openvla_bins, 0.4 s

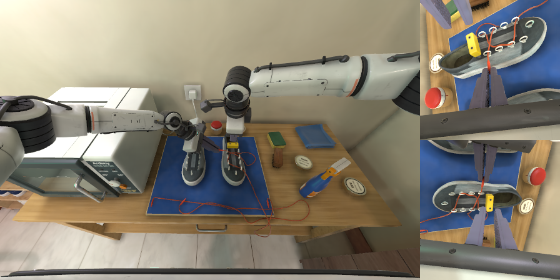R 91 -17 568, 10 42 90, 10 -91 41, 18. L 28 41 649, 61 40 69, -15 90 -40, 5. Base. Head 0 49. Camera 609, 0 -66 -75

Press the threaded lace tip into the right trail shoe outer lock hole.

112 98 109 123 69 155 35 119 104 105 121 145 113 0 128 128 128 128 128
